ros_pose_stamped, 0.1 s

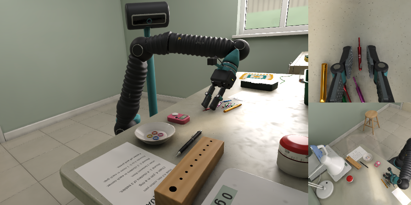R 355 334 19, 34 -58 -74, -86 -51 0, 22. Camera 991 91 261, -95 7 -32, 10 99 -8
pose: {position: {x: 0.3550, y: 0.3336, z: 0.0194}, orientation: {x: 0.809, y: -0.462, z: 0.316, w: 0.180}}
gripper: {position: 0.0220}

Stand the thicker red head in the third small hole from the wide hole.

pose: {position: {x: 0.3553, y: 0.3332, z: 0.0189}, orientation: {x: 0.812, y: -0.460, z: 0.314, w: 0.177}}
gripper: {position: 0.0000}
